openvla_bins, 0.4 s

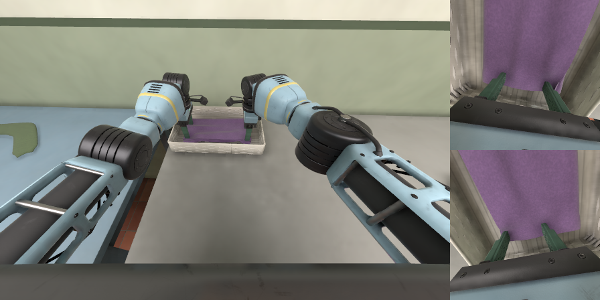R 97 -80 661, -1 64 77, 5 -76 64, 66. L -162 -96 674, 1 61 79, -4 79 -61, 77. Base. Head 0 50. Camera 484, 0 -64 -77

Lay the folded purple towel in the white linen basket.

130 128 128 128 128 128 154 126 128 128 128 128 128 179 128 128 128 128 128
